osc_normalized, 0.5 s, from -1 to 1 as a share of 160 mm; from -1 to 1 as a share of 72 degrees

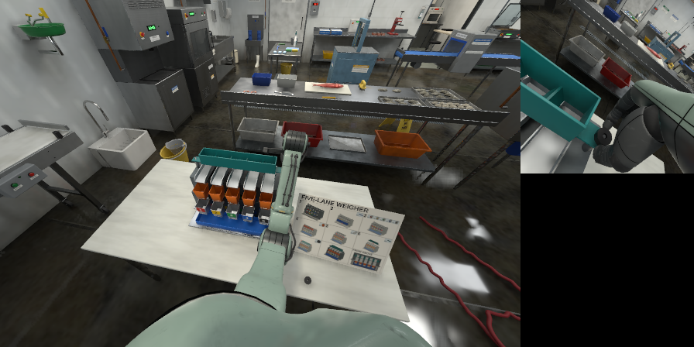R 538 -479 315, 0 0 -100, 71 -70 0, 18, tips 19 30 149, 21 79 150, 9 54 84, -13 51 75. Base. Head -33 45. Camera 98 -45 881, 59 -39 -71, -55 -83 0

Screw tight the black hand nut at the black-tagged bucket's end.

[0.000, 0.000, -0.002, 0.000, 0.000, 0.000, 1.00, -0.074, 0.097, -0.004, 0.073, -0.093, -0.011, 0.000, 0.000, 0.000, 0.000, 0.000, 0.000, 0.000, 0.000, 0.000, 0.000, 0.000]
